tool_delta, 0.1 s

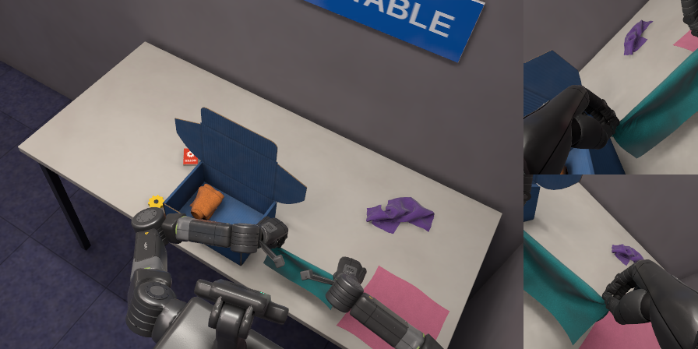R 278 1339 620, 3 100 8, 37 -9 92, 0, tips 16 52 119, 21 57 125, 4 55 124, -12 52 122, -28 54 109. L 97 1340 727, 6 100 7, -67 9 -74, 0, tips 15 -53 120, 21 -56 125, 4 -54 124, -12 -50 122, -27 -52 109. Base. Camera 2297, 3 81 59, 100 -4 0

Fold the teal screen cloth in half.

R497500504501500500501t503515491i499483493m500495498r500500500l500500500 L503499503499500500500t503485492i498518492m501506497r500500500l500500500 B500500500
